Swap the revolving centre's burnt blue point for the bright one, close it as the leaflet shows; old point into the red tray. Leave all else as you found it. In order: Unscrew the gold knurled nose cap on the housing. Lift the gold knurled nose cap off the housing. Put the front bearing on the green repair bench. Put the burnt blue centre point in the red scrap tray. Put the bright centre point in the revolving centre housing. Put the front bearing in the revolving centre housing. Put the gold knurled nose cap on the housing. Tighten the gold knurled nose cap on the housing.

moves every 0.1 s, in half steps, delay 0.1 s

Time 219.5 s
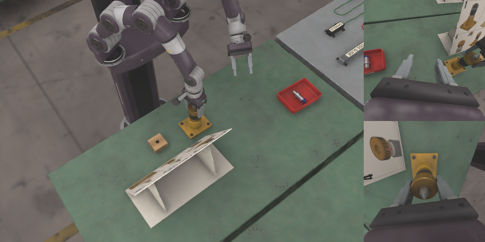C556 R504809470500600500436500577058e467697491 L554786499512564424401500484056e517690563

R498500500500614502500
R498500500500614502500
R500500500500616500500
R500500500500616500500
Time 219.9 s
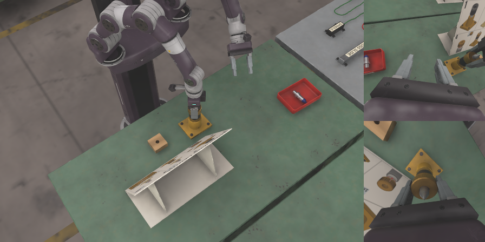C556 R504810470500600500513500599058e467697491 L554786499512564424401500484056e517690563

R500500500500616500500
R500500500500614500500
R500500500499614502500
R500500498499614502500
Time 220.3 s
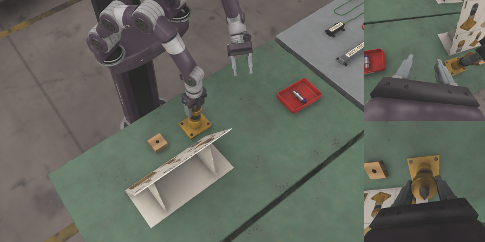C556 R504810470500600501582499557058e467698491 L554786499512564424401500484056e517690563

R498500499498616500500
R498500499498614500500
R498500499500614502500
R498500499500616502500
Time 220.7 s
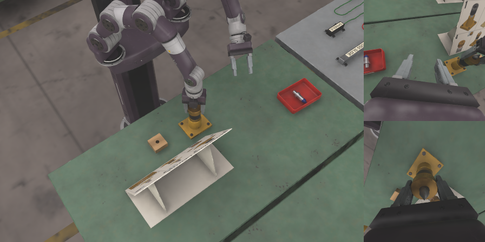C556 R504810470500600500598500478058e467698491 L554786499512564424401500484056e517690563

R498500499500616502500
R498500499500614502500
R498500499500614502500
R498500499500614502500
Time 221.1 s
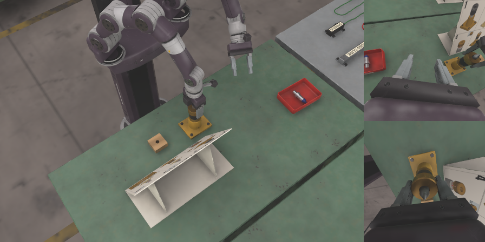C556 R504810470501600500549500413058e467698491 L554786499512564424401500484056e517690563

R498500500500614502500
R498498500500604502500
R498498500500564502500
hold
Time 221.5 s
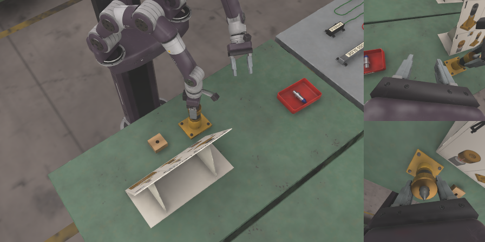C556 R504810470500600500475500403058e467698491 L554786498512564424401500484056e517690563

hold
R498498500500500500510
R498498500500500500508
hold
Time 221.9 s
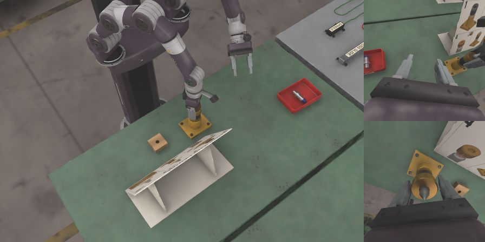C556 R505810470500600500471500404068e467698491 L554786499512564424401500484056e517690563

R496500501500470500500
R496500501500426500500
R496498501500396500500
R498498500500386500500
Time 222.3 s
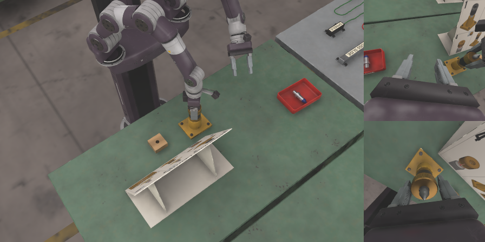C556 R504810470500600500504500400066e467698491 L554786499512564424401500484056e517690563

R498498500502384500500
R498498500502384500500
R498498500500386500500
R498498500500386500500
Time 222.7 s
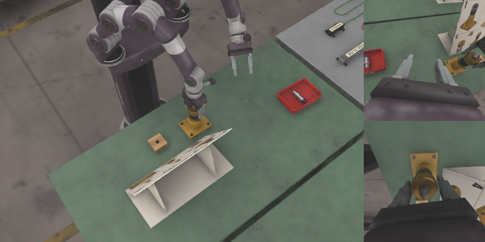C556 R504810469500600500577500436066e467698491 L554786499512564424401500484056e517690563

R498498500502386500500
R498500500502386500500
R496500501500386500500
R496498501500386500500
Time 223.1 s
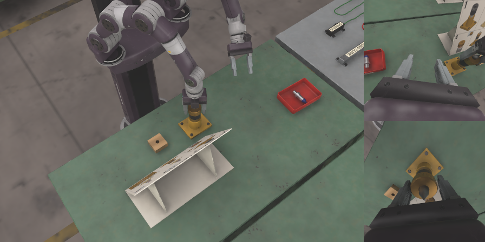C556 R504810469500600501599500514066e467698491 L554786499512564424401500484056e517690563

R499498502502386500500
R498498500502386500500
R498498500500386500500
R498498500500386500500
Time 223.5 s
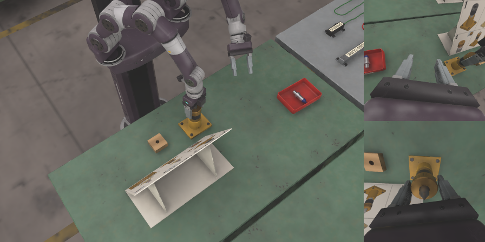C556 R504810470500600501557500582066e467698491 L554786499512564424401500484056e517690563

R498498500500384500500
R496500501502384500500
R498498500502384500500
R498498500501386498500
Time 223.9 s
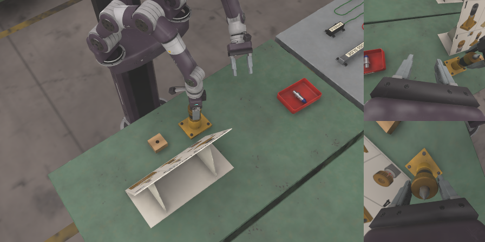C556 R504810470499600501477499597066e467698491 L554786499512564424401500484056e517690563

R498498500500386498500
R496500501500386498500
R498498500500384500500
R498498500500386500500
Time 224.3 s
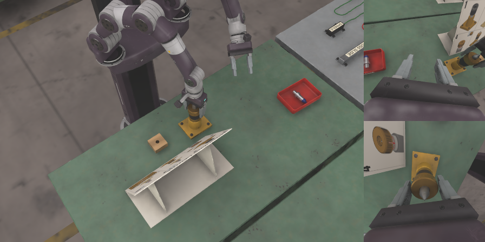C556 R504810470500600501412500548066e466698491 L554786499512564424401500484056e517690563

R498498500500386500500
R498498500500384500500
R498498500501386498500
R499498502501386498500
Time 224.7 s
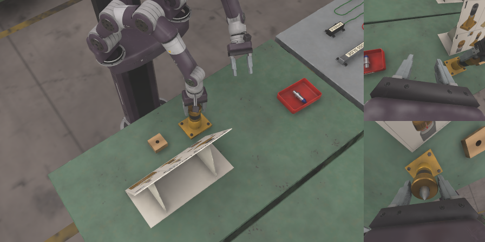C556 R504810469499600500405499468066e467698491 L554786499512564424401500484056e517690563

R496498501500414500500
R498498500500460500500
R498500500500490500500
R498500500500500500460
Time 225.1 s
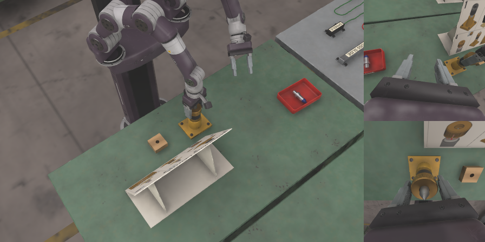C556 R504810470500600500432500427066e466698491 L554786499512564424401500484056e517690563

R498498500500500500460
R498498500500500500460
R498498500500500498490
R498498500500502498490
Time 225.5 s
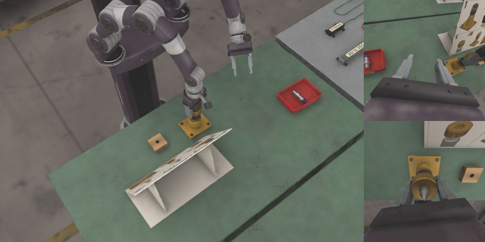C556 R504810470499600500432500427058e467698491 L554786499512564424401500484056e517690563

R498498500500530500490
R498498500500574500500
R498498500500604500500
R498498500500614500500
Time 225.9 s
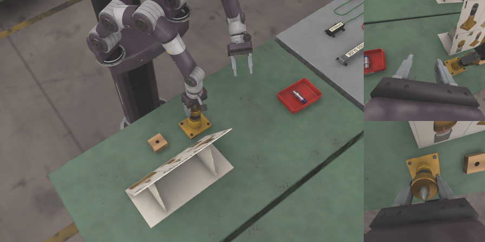C556 R504810470500600500411500454058e466698491 L554786499512564424401500484056e517690563

R498498500500614500500
R498498500498614500500
R498498500499614502500
R498498500499616502500
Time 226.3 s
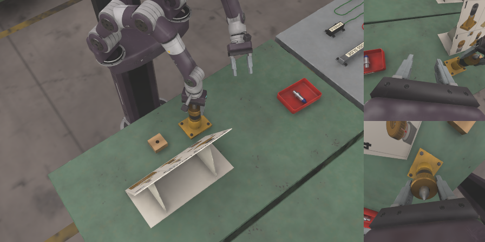C556 R504810470500600500406500534058e466698491 L554786499512564424401500484056e517690563

R498498500500614502500
R498498500500614502500
R498498500500616502500
R498498500500614502500
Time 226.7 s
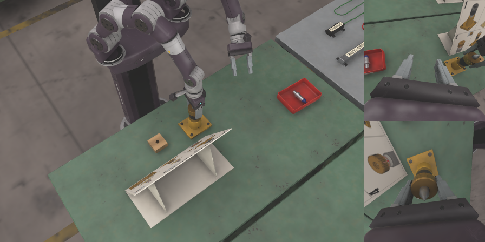C556 R504810470500600500462500592058e466698491 L554786499512564424401500484056e517690563

R498498500500616502500
R498498500500616502500
R498498500500616500500
R498498500500614500500
